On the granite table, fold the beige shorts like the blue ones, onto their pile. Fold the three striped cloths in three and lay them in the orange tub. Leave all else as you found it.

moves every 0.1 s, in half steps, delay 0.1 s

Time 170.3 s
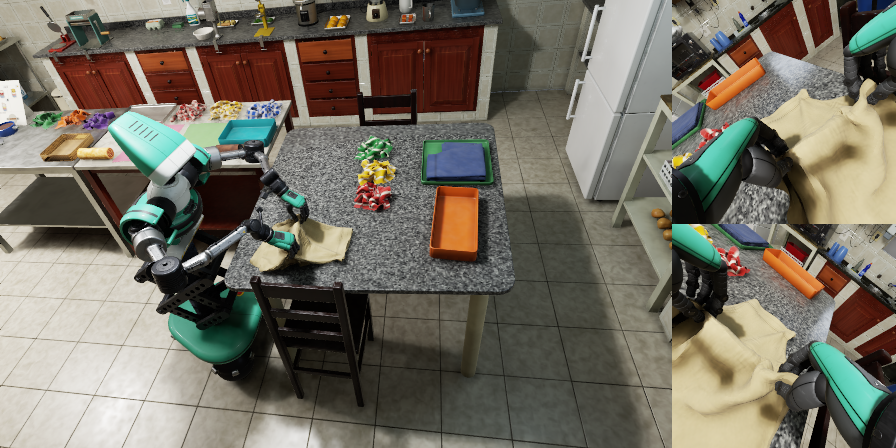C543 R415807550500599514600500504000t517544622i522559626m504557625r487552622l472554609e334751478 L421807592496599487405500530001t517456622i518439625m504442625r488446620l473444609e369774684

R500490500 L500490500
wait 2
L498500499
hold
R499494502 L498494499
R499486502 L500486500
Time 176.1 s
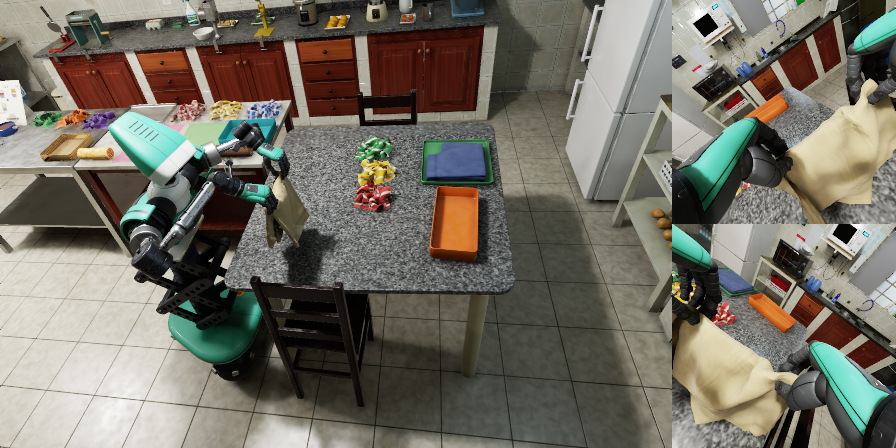C543 R408749550513598515599486502000t517544622i522559626m504557625r487551622l472554609e327733479 L414749593509598482405514529001t517456622i518439625m504442625r488446620l473444609e373751681

hold
hold
hold
hold
hold
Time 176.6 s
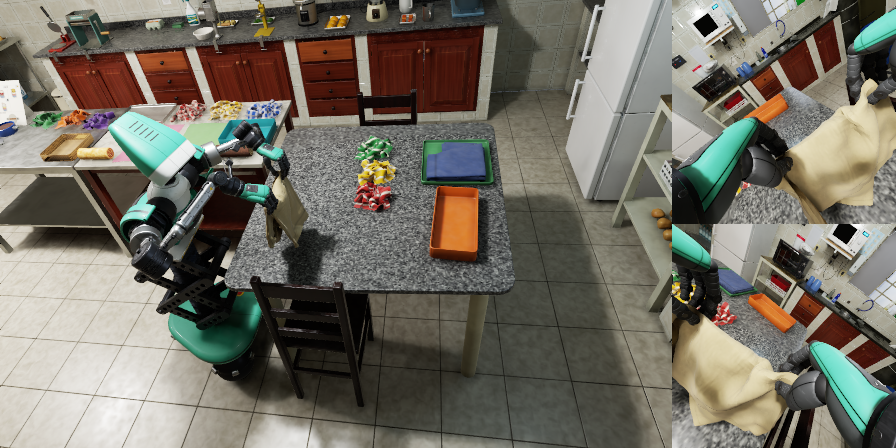C543 R408749550513598515599486502000t517544622i522559626m504557625r487551622l472554609e327733479 L414749593509598482405514529001t517456622i518439625m504442625r488446620l473444609e373751681

hold
hold
hold
hold
hold
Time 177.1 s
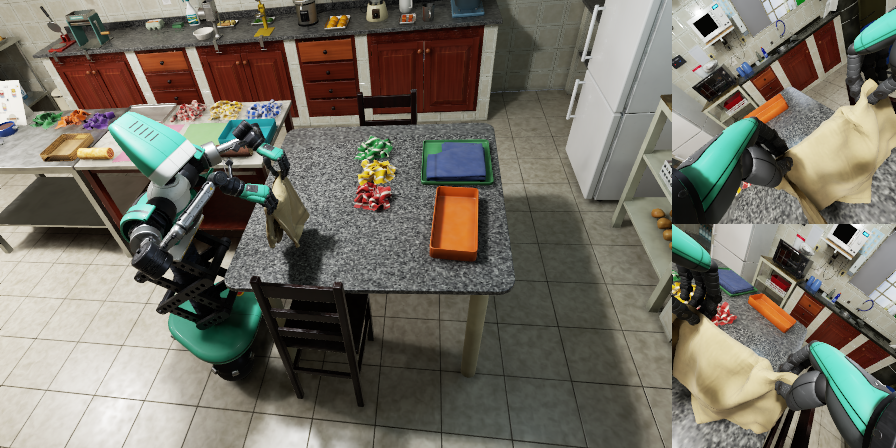C543 R408749550513598515599486502000t517544622i522559626m504557625r487551622l472554609e327733479 L414749593509598482405514529001t517456622i518439625m504442625r488446620l473444609e373751681

hold
hold
hold
hold
hold
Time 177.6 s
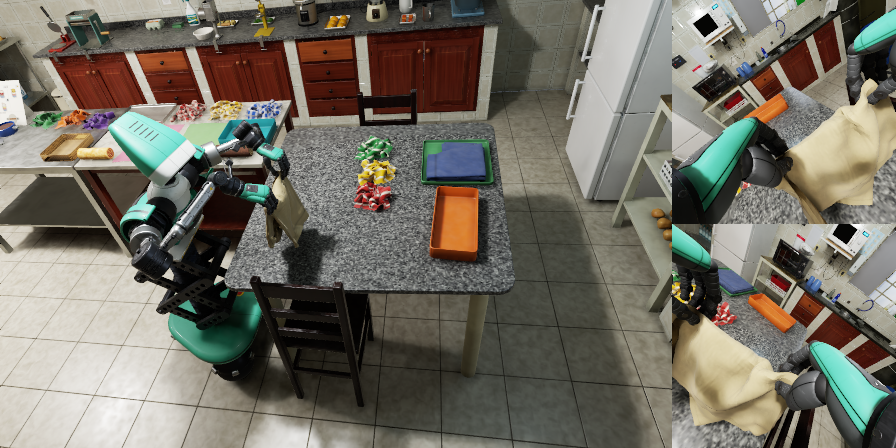C543 R408749550513598515599486502000t517544622i522559626m504557625r487551622l472554609e327733479 L414749593509598482405514529001t517456622i518439625m504442625r488446620l473444609e373751681

hold
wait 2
R499498502504500499500 L500490500504498499500
R499498502509500499500 L498482499511498500500
R500496500516500497500 L498470499516500497500
R500496500520500497500 L498464499520500497500
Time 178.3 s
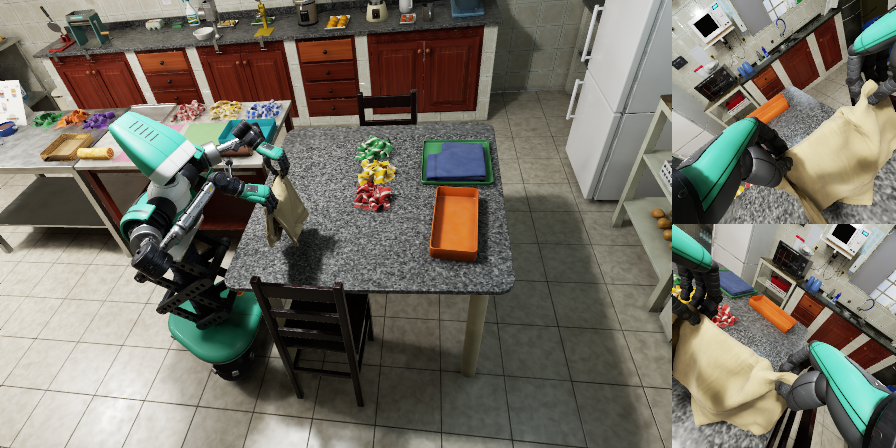C543 R408749551513598517599486502000t517544622i522559626m504557625r487551622l472554609e327733478 L414748593509599485405513529001t517456622i518439625m504442625r488446620l473444609e374749679

R499498502523500495500i497476489 L498460499523500495500
R499498504523500495500 L497460497522500497500
R499498504522500497500 L498462495522500497500e499448468
R499496504524500498500m501489495 L498462495524500498500
R499498502524500498500 L496462494523500495500e485432476
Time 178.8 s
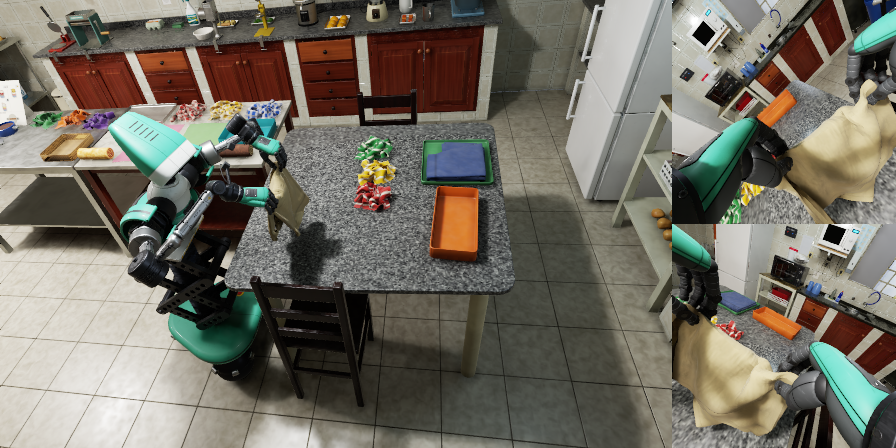C543 R408748552516592536599483499000t518544622i524559626m504557625r487551622l472554609e323738475 L414739593511599504406509532001t517456622i518439625m504442625r488446620l473444609e375738671

R499500502523500495500 L496464492523500495500e480430478
R499496502523500495500l501499500 L497462490523500495500e478432473
R499498504522500497500 L498464489522500497500e480442467
R499498504522500497500 L496464488522500497500e477442464
R499496502523500495500 L496464488523500495500e475444463
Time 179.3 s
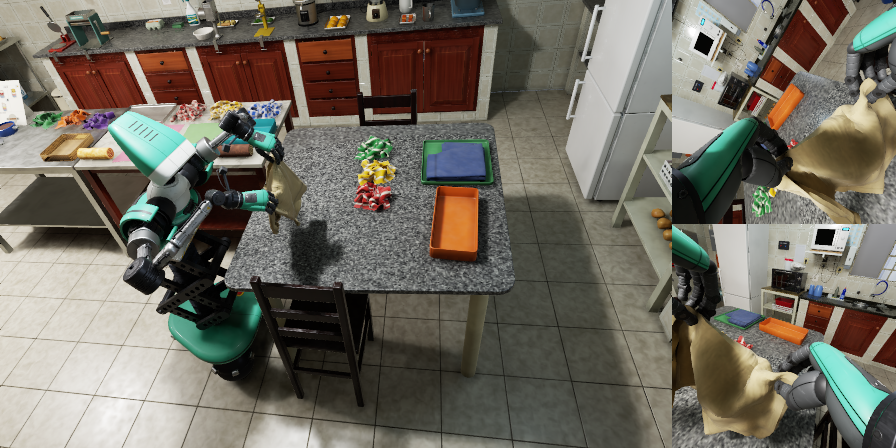C543 R408747553519583552598481495000t518544622i524559626m505557625r487551622l472553609e318742471 L413731593514596523406506533001t517456622i518439625m504442625r488446620l473444609e371722664

R499500502525500496500 L495468485523500495500e474450461
R499498502522500497500 L495468483520500497500e472452460
R499500504518500498500 L498474487518500498500e474462465
R499498502513500498500 L499480491514500496500e482474474
L498488495e490486486
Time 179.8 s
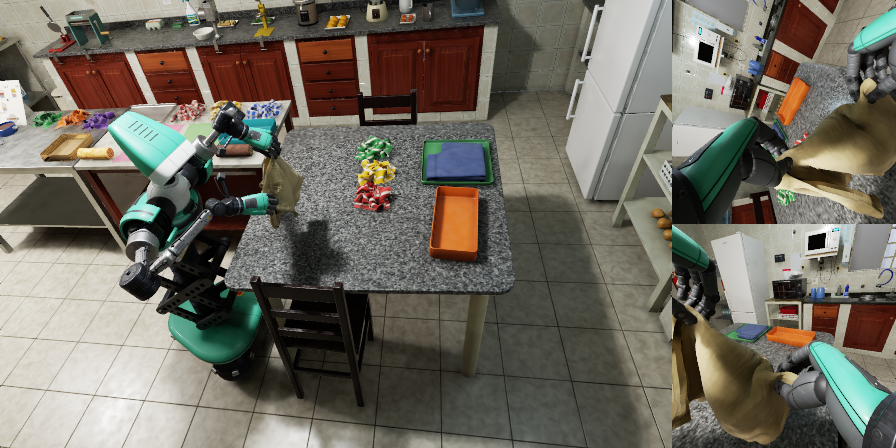C543 R408747554521570569597479491000t518544622i524559626m505557625r487551622l473553609e314746469 L413722589516589543406501534001t517456622i518439625m504442625r488446620l473444609e364709654

R499498502503500499500
hold
hold
hold
hold
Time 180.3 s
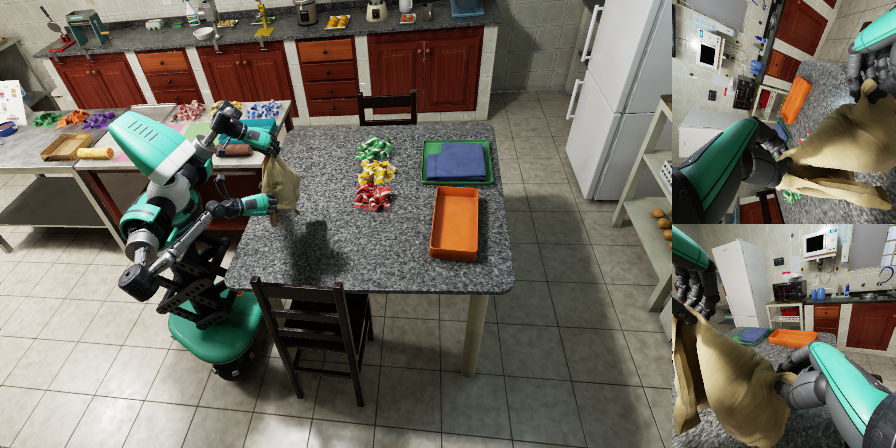C543 R408747555521567571597479490000t518544622i524559626m505557625r487551622l473553609e314747469 L413720589517587545406501534001t517456622i518439625m504442625r488446620l473444609e363708652

hold
hold
hold
hold
hold
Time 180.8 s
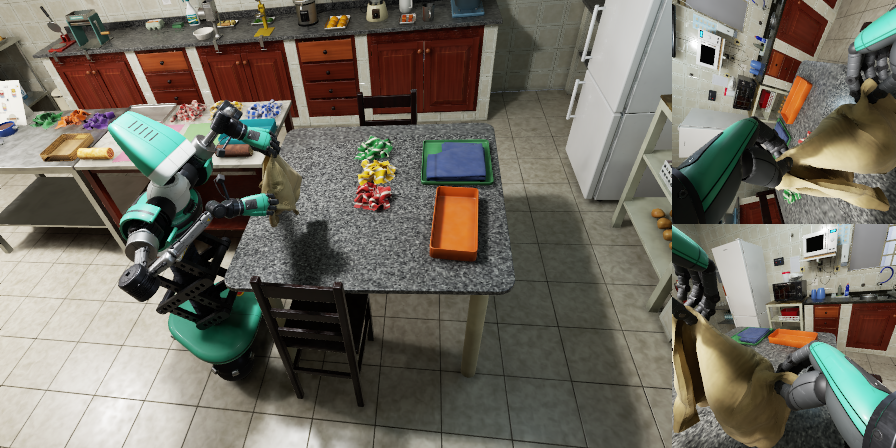C543 R408747555521567571597479490000t518544622i524559626m505557625r487551622l473553609e314747469 L413720589517587545406501534001t517456622i518439625m504442625r488446620l473444609e363708652

hold
hold
hold
hold
hold
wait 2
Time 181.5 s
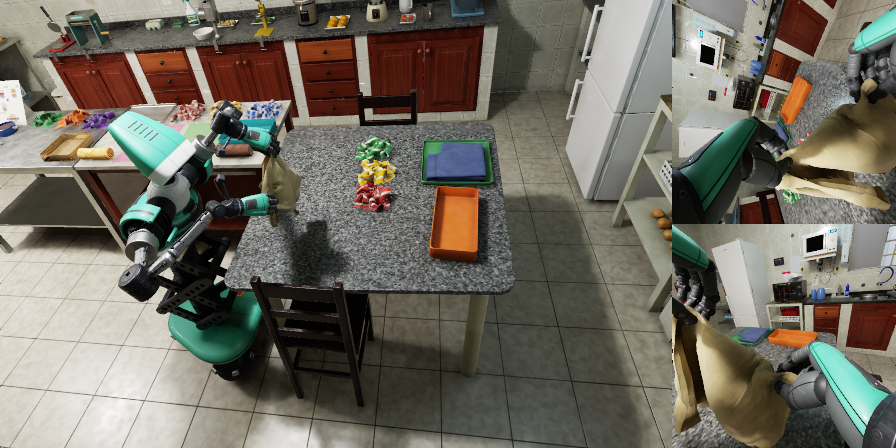C543 R408747555521567571597479490000t518544622i524559626m505557625r487551622l473553609e314747469 L413720589517587545406501534001t517456622i518439625m504442625r488446620l473444609e363708652

hold
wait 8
R507500498496500501500 L508504503496500501500
R516498497490500503500 L518510504491500501500
R529498497484500503500 L531520509483500500500
R536500496480500503500 L539526510478500501500
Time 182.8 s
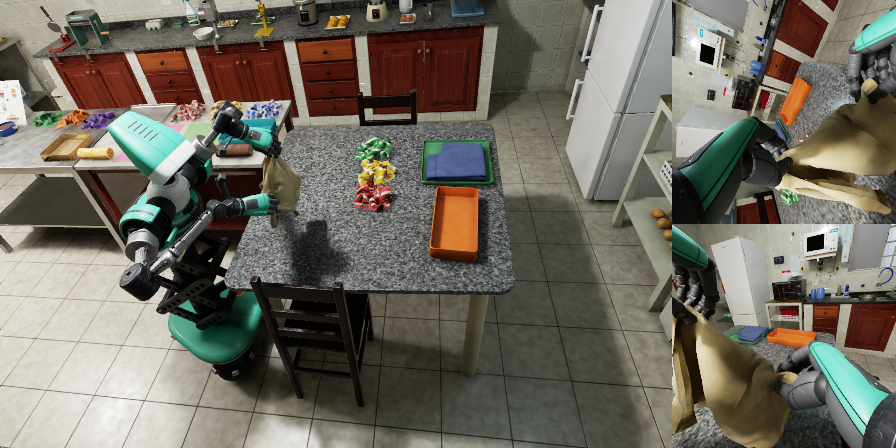C543 R410747554521570569597480491000t518544622i524559626m505557625r487551622l473553609e315746470 L415721589517589543406502534001t517456622i518439625m504442625r488446620l473444609e363709654

R540502495477500505500 L542528513476500502500
R540500495475500504500 L543530511476500502500
R538500494476502502500 L541530510476500502500
R538502494476502502500 L542532508475500499500
R537504496478500503500 L540532508475500499500
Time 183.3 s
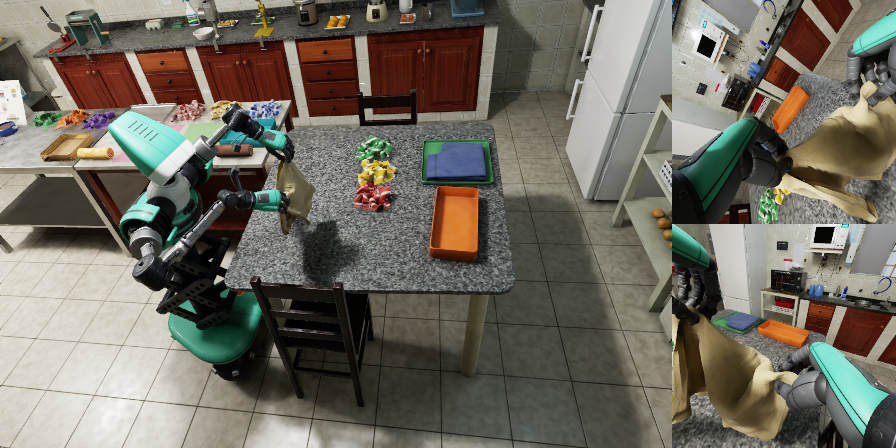C543 R420748552518582554598482495000t518544622i524559626m505557625r487551622l473553609e326742475 L425730591515596524406507533001t517456622i518439625m504442625r488446620l473444609e368717662

R539504497478500503500e534478529 L542534508476500502500
R539506497478502503500e534474531 L542534508476500502500e506530530
R539506497478502503500t502531483 L540534506477500500500
R541508498480500501500 L541534504482500502500
R543510498485500501500 L544534503486500504500
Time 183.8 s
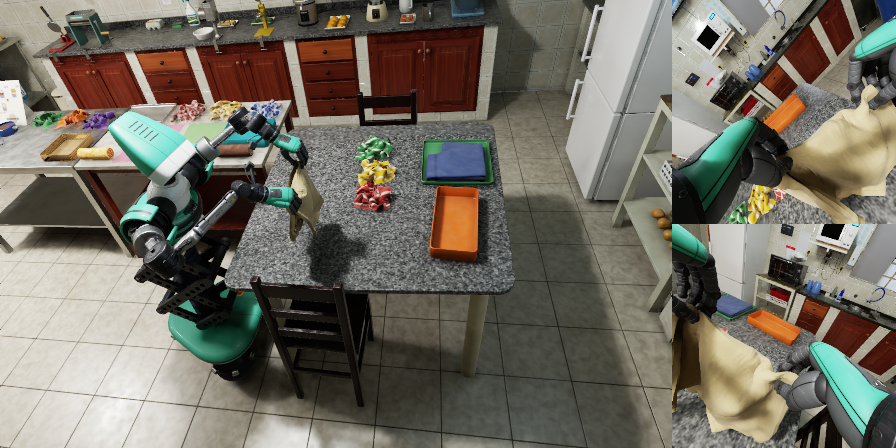C543 R430750551516592536599484497000t518544622i524559626m505557625r487551622l473553609e335736483 L436739592515599502406513531001t517456622i518439625m504442625r488446620l473444609e370725670

R543514498487500502500 L546534502489500502500
R544514496487500502500 L547534504489500502500
R543514498487500500500m500488494r500499500 L545534503489500502500
R540516500487500500500 L542538502489500502500
R535522502487500502500 L535542502489500502500
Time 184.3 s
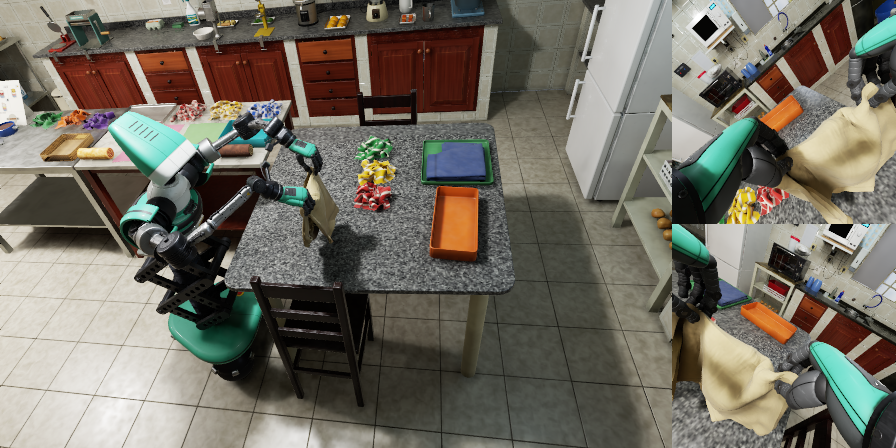C543 R442753549514596524599485500000t518544622i524559626m504558626r487551622l473553609e344735491 L448749592511599492405513529001t517456622i518439625m504442625r488446620l473444609e374733670

R527526501487500502500 L527546501488500504500e504522508
R510532501489498500500 L512550502490500503500
R493538502493498502500i495475489 L495552502495500502500
R480544501497500503500e489510483 L480552503499500504500
R471544503t503531482e488506481 L471546503
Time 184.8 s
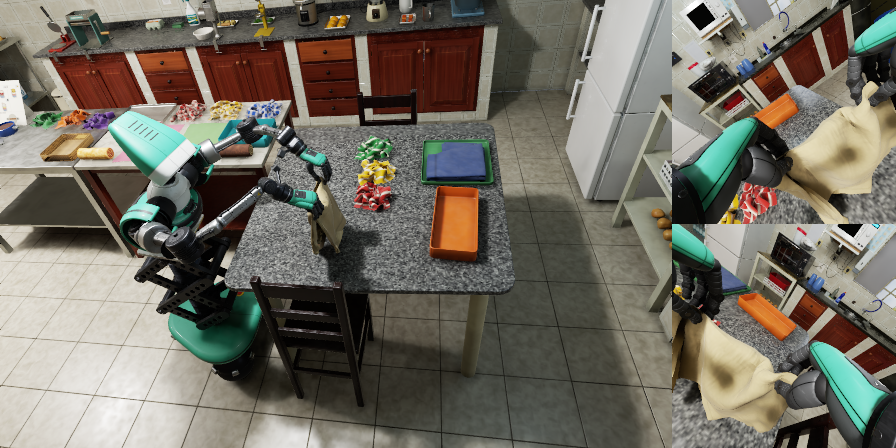C543 R447761549512598514599487502000t518544622i524559626m504558626r487551622l473553609e348736495 L453762592508598484405513529001t517456622i518439625m504442625r488446620l473444609e375740672

R466546505501500503500 L468544506501500503500
R464546504501500504500l500499500 L466540507501500503500
R464546504 L464542504501500504500
R464544504 L464542504
R464544504501500503500 L464542504501502503500
